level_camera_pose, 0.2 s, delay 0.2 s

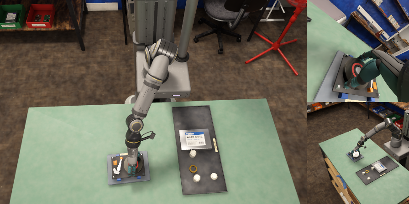R -44 1145 332, 8 99 -7, -23 -6 -97, 78, tips 13 -4 104, 18 86 105, 4 87 105. Base. Camera 1190, 3 87 50, 100 -3 0
R489786333508599493477494403078t500500500i500500500m500500500 B500500500

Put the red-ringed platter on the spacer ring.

R489787333509600497477499403076
